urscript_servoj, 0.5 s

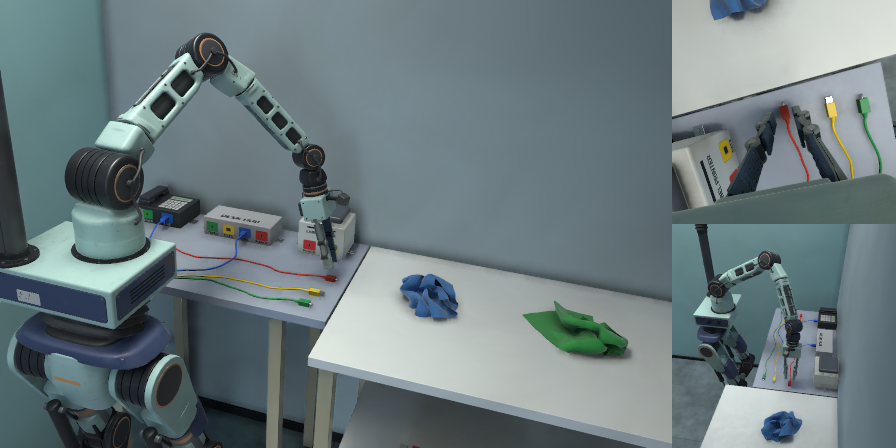R joints 5 53 -33 96 23 31 45, 486 -329 68, -1 -27 -96, -100 0 1, 30. Torso joints 406. Base. Camera -880 -702 783, 89 24 -40, 28 -96 7
servoj([0.0916, 0.9278, -0.5808, 1.6751, 0.4065, 0.5470, 0.7911])
rq_move(199)
set_torso([0.406])
set_base([0.000, 0.000, 0.0000])

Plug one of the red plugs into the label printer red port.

servoj([0.1265, 1.0001, -0.5299, 1.6650, 0.4389, 0.4676, 0.7797])
set_base([0.000, 0.000, 0.0001])
